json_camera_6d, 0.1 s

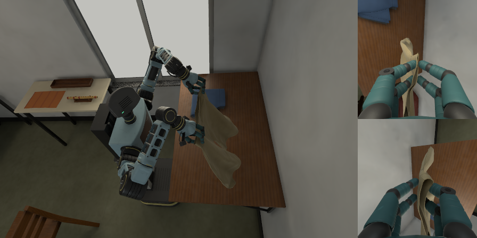R 101 87 922, 69 46 56, -72 34 60, 0, tips 19 -4 132, 19 12 132, -19 7 132, -19 -7 132. L 126 -157 1093, 69 46 56, 72 -35 -60, 0, tips 18 9 129, 19 -7 128, -19 -9 130, -19 5 129. Base. Camera 1326, -13 -57 -81
{"right": {"position": [0.101, 0.087, 0.922], "rotation": [-0.088, 0.816, -0.571, -0.719, 0.344, 0.603], "gripper": 0.000, "thumb": [0.019, -0.004, 0.132], "index": [0.019, 0.012, 0.132], "middle": [-0.019, 0.007, 0.132], "ring": [-0.019, -0.007, 0.132]}, "left": {"position": [0.126, -0.157, 1.093], "rotation": [0.079, -0.818, 0.569, 0.724, -0.346, -0.597], "gripper": 0.000, "thumb": [0.018, 0.009, 0.129], "index": [0.019, -0.007, 0.128], "middle": [-0.019, -0.009, 0.130], "ring": [-0.019, 0.005, 0.129]}, "base": [0.000, 0.000, 0.000]}

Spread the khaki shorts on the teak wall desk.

{"right": {"position": [0.106, 0.085, 0.918], "rotation": [-0.085, 0.818, -0.569, -0.732, 0.336, 0.592], "gripper": 0.000, "thumb": [0.019, 0.023, 0.115], "index": [0.019, -0.027, 0.106], "middle": [-0.019, -0.030, 0.105], "ring": [-0.019, 0.029, 0.105]}, "left": {"position": [0.131, -0.159, 1.089], "rotation": [0.081, -0.816, 0.572, 0.735, -0.338, -0.587], "gripper": 0.000, "thumb": [0.018, -0.009, 0.119], "index": [0.019, 0.021, 0.110], "middle": [-0.019, 0.022, 0.109], "ring": [-0.019, -0.021, 0.110]}, "base": [0.000, 0.000, 0.000]}
